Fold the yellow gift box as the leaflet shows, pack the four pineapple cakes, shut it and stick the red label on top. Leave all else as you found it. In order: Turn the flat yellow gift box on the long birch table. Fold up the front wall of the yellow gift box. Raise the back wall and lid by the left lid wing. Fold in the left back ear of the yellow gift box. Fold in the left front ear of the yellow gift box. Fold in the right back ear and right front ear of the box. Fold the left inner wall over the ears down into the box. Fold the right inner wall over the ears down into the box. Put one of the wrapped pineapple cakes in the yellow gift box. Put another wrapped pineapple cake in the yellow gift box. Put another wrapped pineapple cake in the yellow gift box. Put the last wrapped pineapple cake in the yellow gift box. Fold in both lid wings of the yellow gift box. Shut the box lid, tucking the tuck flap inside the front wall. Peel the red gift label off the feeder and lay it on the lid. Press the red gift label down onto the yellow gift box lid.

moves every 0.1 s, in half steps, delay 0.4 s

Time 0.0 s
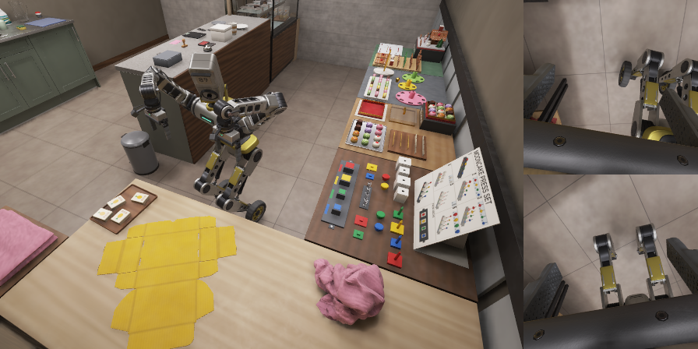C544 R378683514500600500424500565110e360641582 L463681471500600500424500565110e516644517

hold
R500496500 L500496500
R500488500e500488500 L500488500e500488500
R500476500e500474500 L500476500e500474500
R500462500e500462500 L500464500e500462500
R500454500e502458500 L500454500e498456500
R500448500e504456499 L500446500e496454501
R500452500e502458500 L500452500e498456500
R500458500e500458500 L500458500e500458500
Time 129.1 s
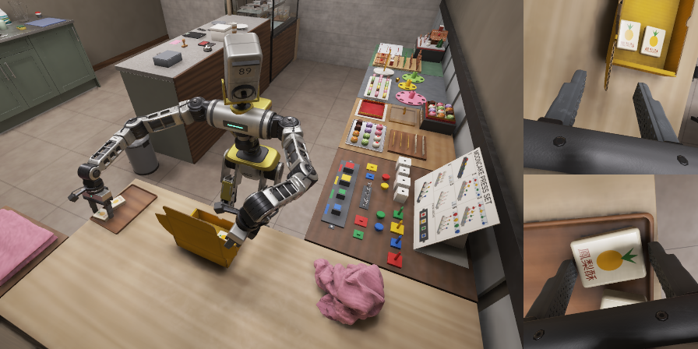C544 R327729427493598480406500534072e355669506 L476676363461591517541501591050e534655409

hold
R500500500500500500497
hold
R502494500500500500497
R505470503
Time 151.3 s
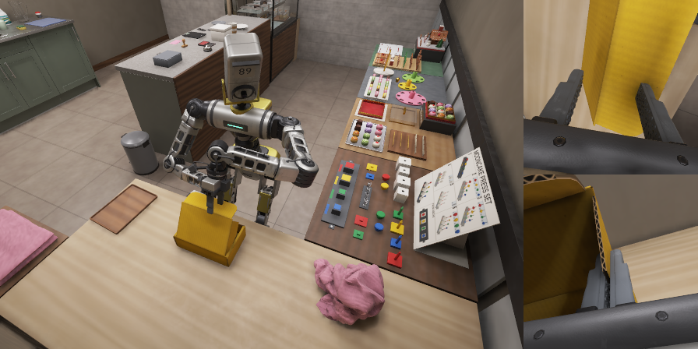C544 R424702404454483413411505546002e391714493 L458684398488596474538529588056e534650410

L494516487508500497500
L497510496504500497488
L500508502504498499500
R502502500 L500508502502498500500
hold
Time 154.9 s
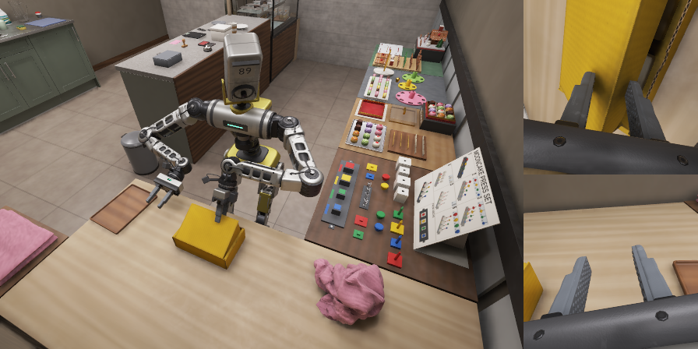C544 R387703419458517411410481539044e359689519 L460705402477582448533557575033e542663411

R398466571529522520500 L506506513564500470500
R398464573529522520500 L504508510562502472493
R400464573529520518500 L501514506555500477500
R403464576529520518500 L498518502546500481492
R408464583527520518500 L497518496536500484500
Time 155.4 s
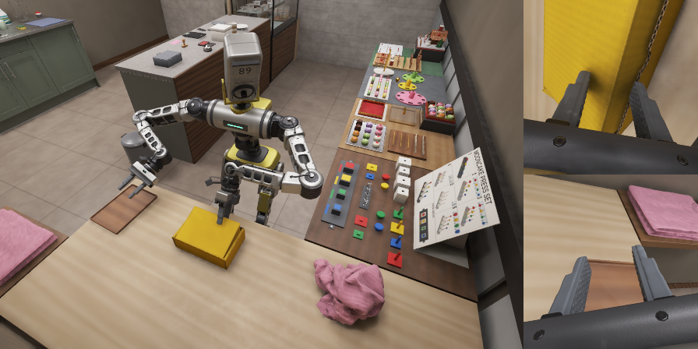C544 R356697432436531429426451546044e353673532 L461711404480587455535550579043e542664411

R417462592527520518500 L497518494523500490500
R426460597525518518500 L499520496
R433458602525518518500e530452562 L500516498
R435458603525518516500e534456563 Le500498498
R437460603525518516500 L501500496500500498517
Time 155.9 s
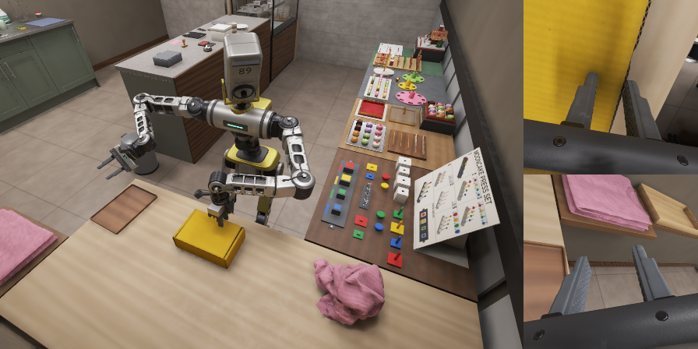C544 R332689450421535450442430542044e354659548 L461714406498600497541504591028e533664410

R435460603525518516500 L503476491
R443464590523516515500 L503442483498500500500
R458470569516512512500 L500408478
R476484540509506507500 L496396472
R489494518504504501500 L489394471e480430501
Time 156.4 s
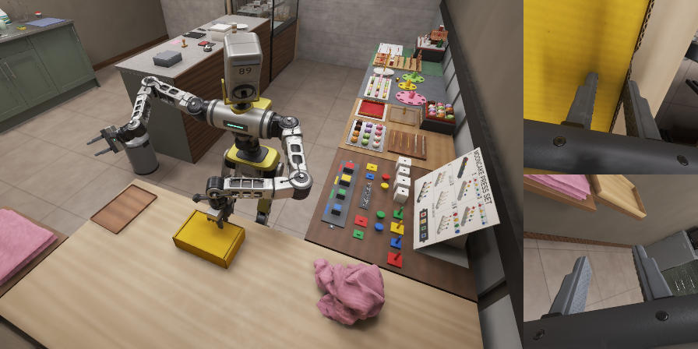C544 R311677480408529474463412530044e363645565 L461715405502600504541496591036e532664410

L488408474e478430503
R500500500500500500500 L491430481e481442505
L496460488e493462505
L499484494
hold
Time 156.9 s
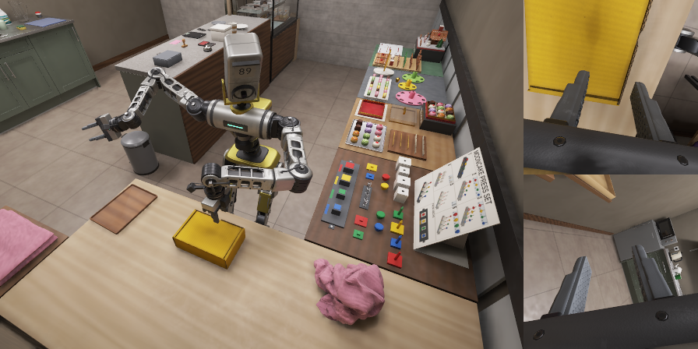C544 R302670495404524485473406521044e369639572 L461696400501600503541496591044e530653409

hold
hold
L500500500 B500500505
B501500513
B502500523
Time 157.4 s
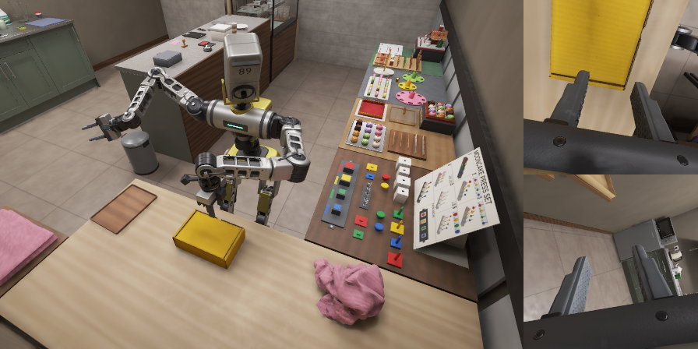C544 R302670495404524486473406521044e369638572 L459683396501600503541496591044e527644410

R501500496 B502500532
L502500500 B503500541
B504500549
R500500498 B504500556
B504500563
L502500500 B505501569
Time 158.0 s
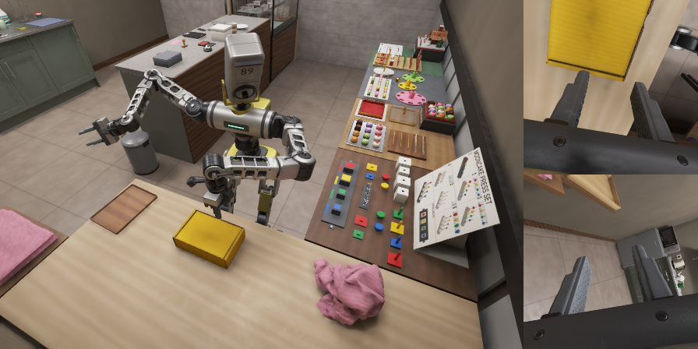C544 R303670484405524480472406520044e366639564 L466683394501600503536497593044e533644413

B506501574
R502500498 B506500578
B506500581
B506501583
B506501583
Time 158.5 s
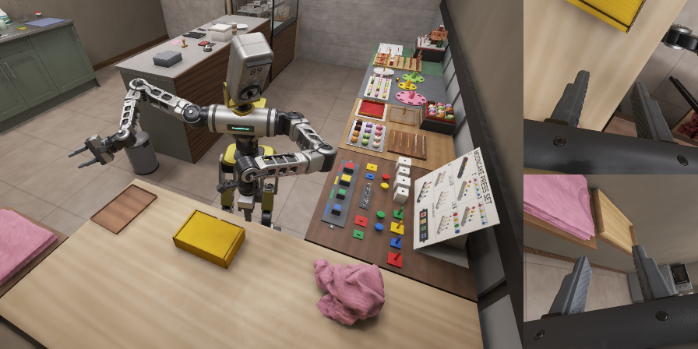C544 R314670444412524460468406513044e357639535 L493683392501600503515497599044e554644424

R502498500 B506500582
B505500581
B505500578
B505501574
B505501569
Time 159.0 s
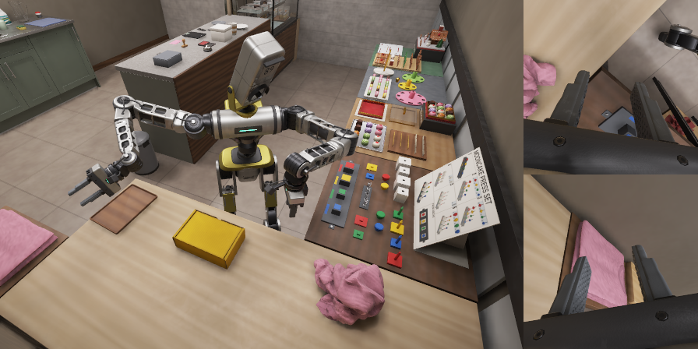C544 R339671398426524438466406504044e357639494 L525683397500600503488497599044e578644447

B505500564
R498500502 B504500557
B504500549
L498500500 B503500541
R498500500 B502500532
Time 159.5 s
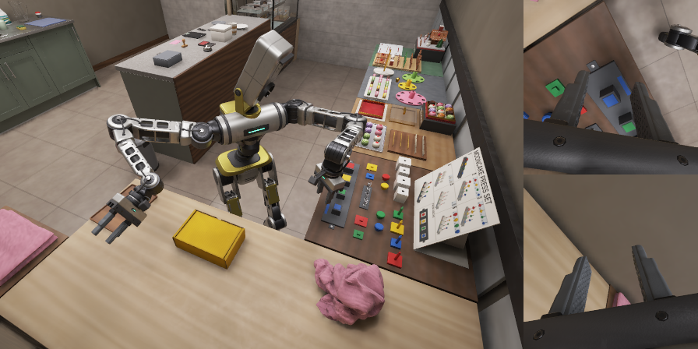C544 R382670357448524418466406493044e367639457 L559683413498600503457497590044e593644474

B502500523
B501500514
R498500500 L500500498 B502500508
B507500512
B516500527
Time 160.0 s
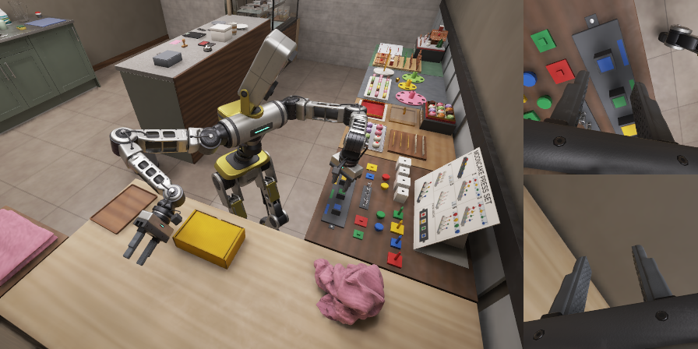C544 R410670340464524410468406488044e379639437 L575683426498600503442497582044e598644492

R506502497 B526501545
R508502497 B534502559
R506500499 L504502501 B539503566
B539502567
B536502563
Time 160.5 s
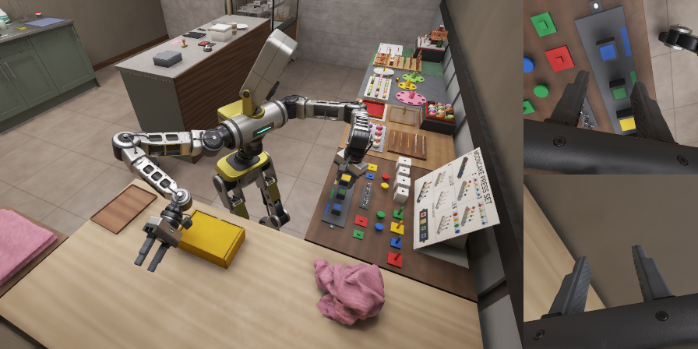C544 R422670334469524408469406486044e385639428 L581683429498600503438497578044e600644496

B530502554
B522501539
B512500521
R494500501 L496498499
R492500501 L495498497 B500500501
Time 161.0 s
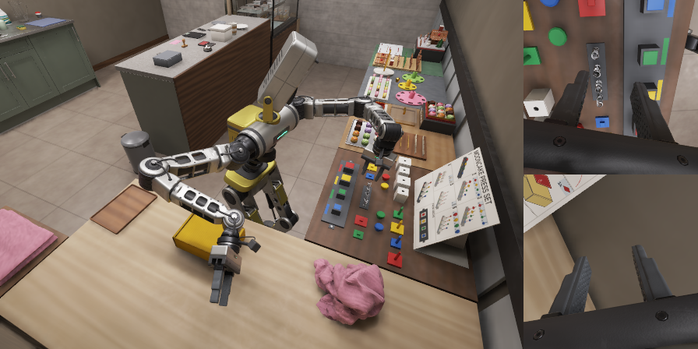C544 R472670312489524404473406479044e419639394 L609683439497600502423497563044e613644510

B501500502
B503500505
B504500506
B504500508
B505500509
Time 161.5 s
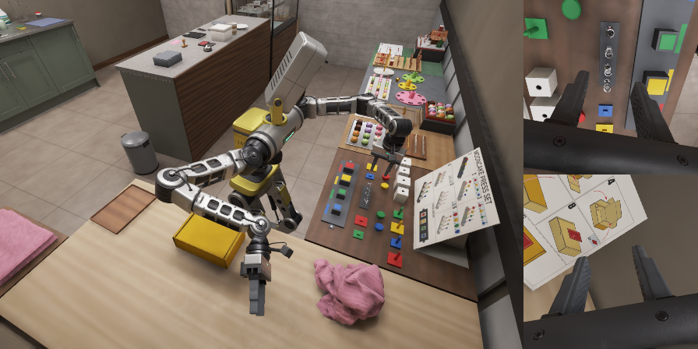C544 R496670306499524403475406477044e432639385 L619683446497600502417497555044e617644515

B506500510
B507500511
B508500513
B508500514
B509500515
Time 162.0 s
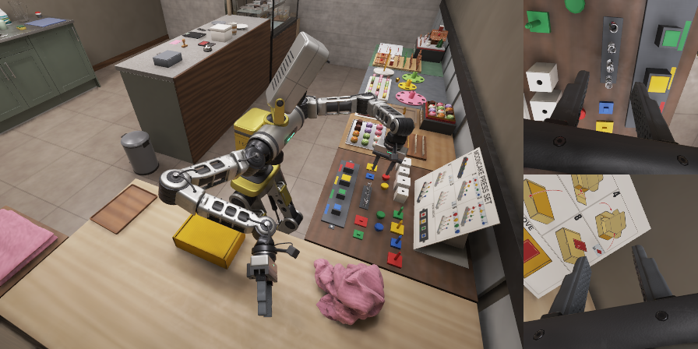C544 R501670305501524403475406476044e436639382 L622683447497600502416497554044e617644516

B509500516
B509501516
B509501517
B510500517
B511500518
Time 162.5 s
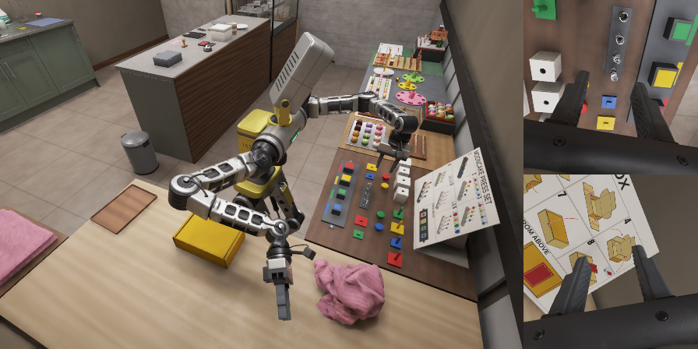C544 R515670303506524403476406475044e445639377 L627683451497600502413497549044e619644520

B511500518
B510500518
B510500518
B510500518
B510500517
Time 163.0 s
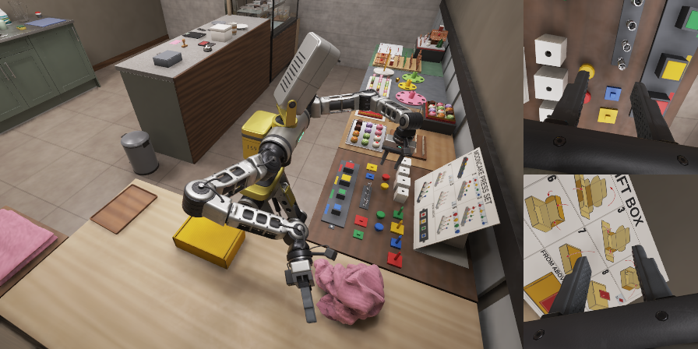C544 R529670302511524404478406474044e457639371 L633683456497600501410497544044e622644524

B510500517
B509500516
B509500515
B508500514
B508501514
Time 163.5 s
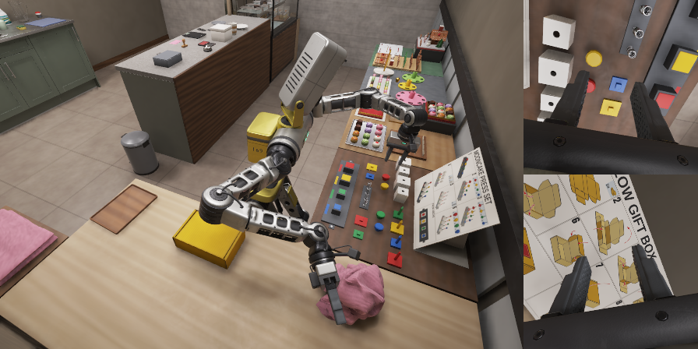C544 R548670301518524405480406472044e469639365 L641683462497600501407497537044e624644529

B507501513
B507500511
B506500510
B505500509
B504500508
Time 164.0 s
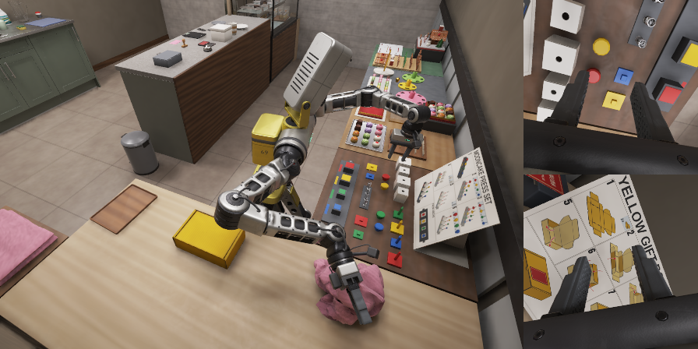C544 R562670301524524406481406471044e480639361 L646683468497600501405497532044e625644534

B503500506
B503500504
hold
B501500501
hold
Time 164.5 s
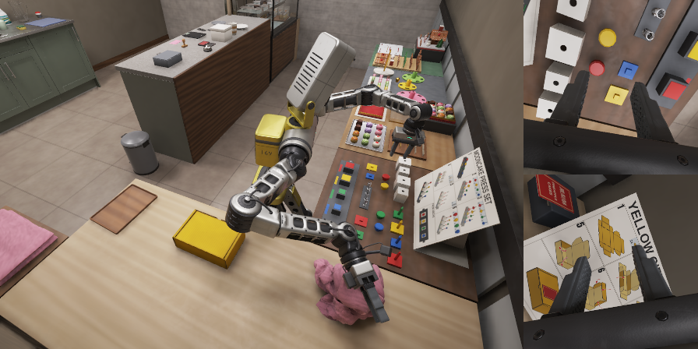C544 R572670302527524407483406471044e487639359 L649683472497600501404497529044e626644537

hold
hold
hold
hold
hold
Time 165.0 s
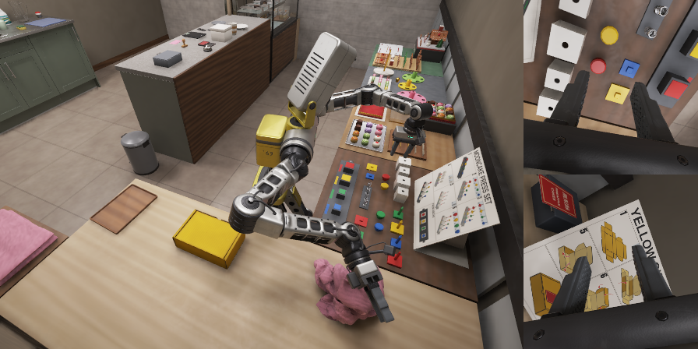C544 R574670302528524407483406470044e489639358 L650683472497600501404497528044e626644537

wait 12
R523510490504502499500
R547520478508502501500
R572532466512504500500
R585540460516506499500
R592546457518506499500
R592548453516506499500
R581554447516506499500
R567562439516504497500
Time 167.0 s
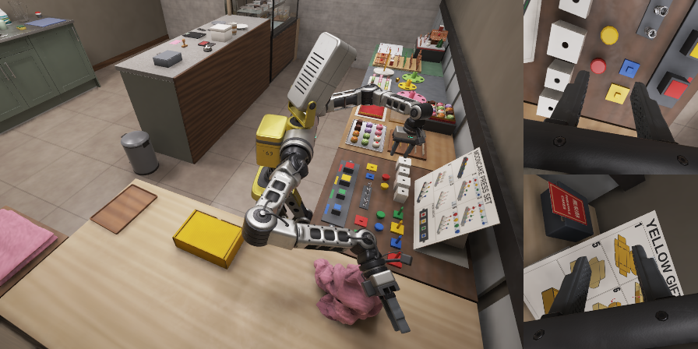C544 R585675297526530408482408464044e498645353 L650683472497600501404497528044e626644537

R550570431514504496500
R537572427512504496500
R525560441510502498500
R516540459508502499500
R505518479
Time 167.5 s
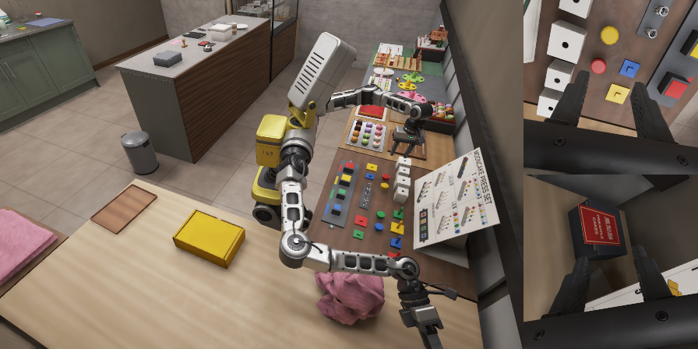C544 R606690283521544413479415451044e522663346 L650683472497600501404497528044e626644537

R501504492500500498500
hold
R500500500
R500502500500500500490
R503510493496500503500
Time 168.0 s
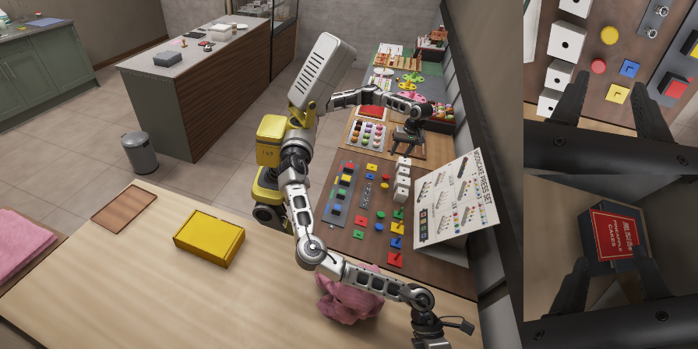C544 R611702272520550416476419446044e535671348 L650683472497600501404497528044e626644537

R506522485494500503500
R506536477490500504500
R507544468488500504500
R510542462491500506500
R512534458492500503500
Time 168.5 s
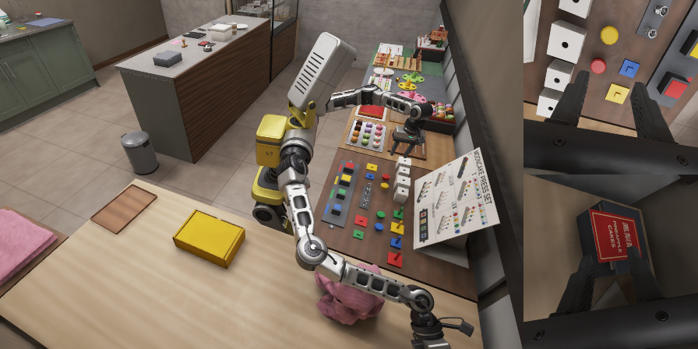C544 R612703271520549415477418448034e535671348 L650683472497600501404497528044e626644537

R508522464
R506512475498500500466
R502502486
R501500496
hold
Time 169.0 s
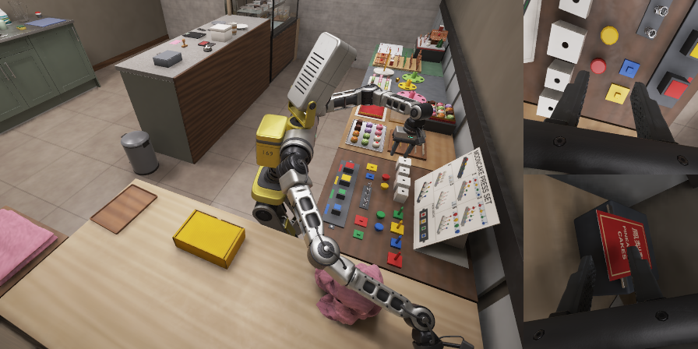C544 R614713261518543411479413454034e545677351 L650683472497600501404497528044e626644537

R500520502
R504496510
R508468523
R516430552502500502500e465470481
R521404580494500503500
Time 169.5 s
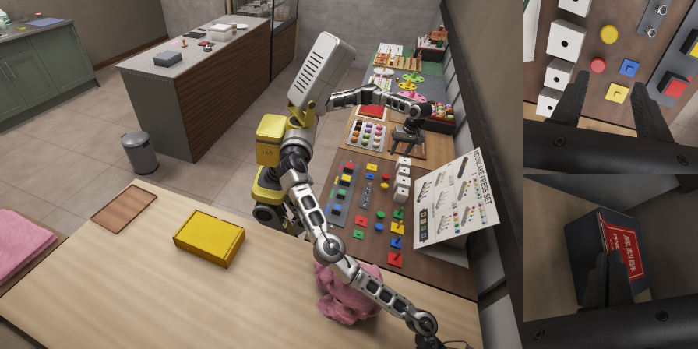C544 R614711258518540410480412457001e550677353 L650683473497600501404497528044e626644537

R520412590490500504500
R522424598490496504500
R517432609490490504500
R513444617492484503500
R511456622492478503500
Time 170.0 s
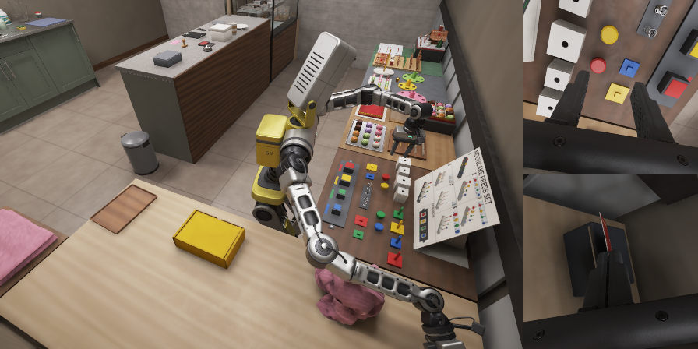C544 R618696270518538409482411458000e543673350 L650683473497600501404497528044e626644537

R510464624494474501500
R510466626494474501500
R510468626494472503500e485486496
R514474625496470503500e493486497
R518480627498466500500
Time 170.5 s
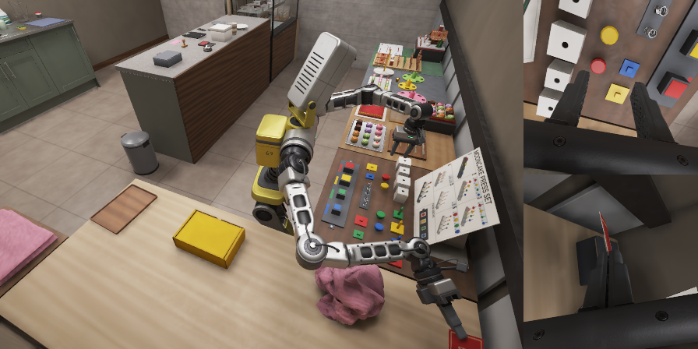C544 R622681300530532410490407464000e535669347 L650683472497600501404496528044e626644537

R524488628498462500500
R530496627500458500500 L500500500500498500460
R534498626500454500500 L507500503498482500460
R534500626500454500500 L511500508494464503467
R534500626500454500500 L518498513490446504500
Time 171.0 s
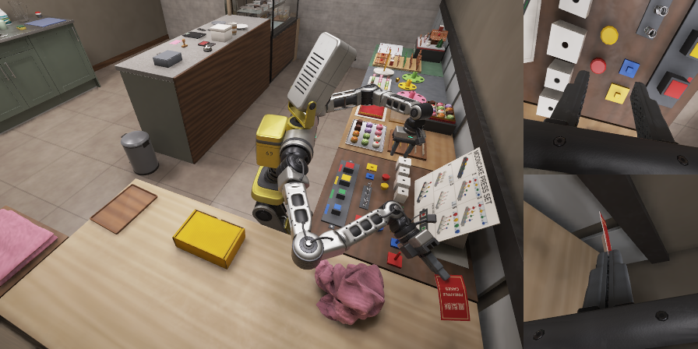C544 R626674334554529421500406466000e531666347 L650683472497600501404496528044e626644537

R534500626500456500500 L523498515488432504500
R534500624500456500500 L527498514489424506500
R534500624500454500500e542510512 L527498516489422506500e495500529
R534500624500454500500e545508513 L527498516488424504500e493498532
R534500626500454500500e549512516 L525498516488424504500e493502532
